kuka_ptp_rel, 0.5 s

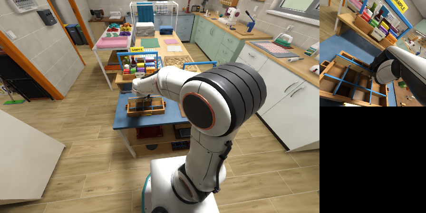R joints -27 7 120 -69 33 74, 611 185 100, 12 -5 -99, 98 -13 12, 0, tips 17 56 176, 32 74 178, 6 77 178, -14 61 80, -31 60 73. Torso joints 484. Base. Camera 18 149 686, 64 -7 -76, -11 -99 0

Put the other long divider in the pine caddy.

PTP_REL {A1 0.19, A2 0.42, A3 0.56, A4 -1.50, A5 -0.87, A6 2.30}
SET_thumb({thumb_x 1.4, thumb_y 0.3, thumb_z 0.6})
